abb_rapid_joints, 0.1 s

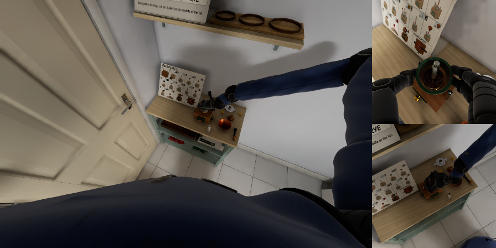R joints 86 34 -124 110 -24 -42 -147, 785 -65 160, 58 24 -78, 40 -92 1, 72, tips 0 -47 177, 15 47 178, -15 48 178. Torso joints 930. Base. Camera 126 3 930, 51 7 -86, 13 -99 0
MoveAbsJ [86.5,34.1,-124.4,110.4,-23.8,-41.8,-146.9], vmax, fine, tool0;
g_MoveTo 72.2;
Set_thumb [0.0,-47.4,176.5];
Set_index [15.2,46.7,178.0];
Set_middle [-15.2,48.1,178.0];
Set_torso [930.1];
Set_base [0.0,0.0,0.0];

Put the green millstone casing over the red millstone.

MoveAbsJ [86.3,33.9,-124.5,110.2,-23.6,-41.8,-147.1], vmax, fine, tool0;
g_MoveTo 57.8;
Set_thumb [0.0,-31.3,174.4];
Set_index [15.2,34.9,176.8];
Set_middle [-15.2,34.3,176.7];
Set_base [0.0,0.1,0.0];
